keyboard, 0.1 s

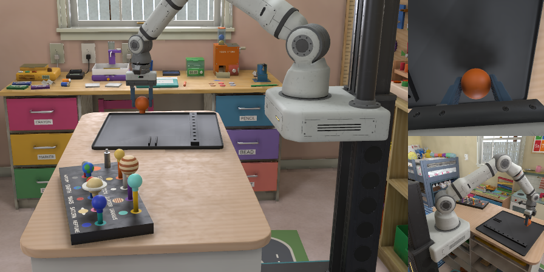R -229 477 1928, 0 100 1, -100 0 -5, 52. Base. Camera 553, 0 30 95, 100 -1 0

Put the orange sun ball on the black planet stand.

> a2 r4 s22 q3 x10
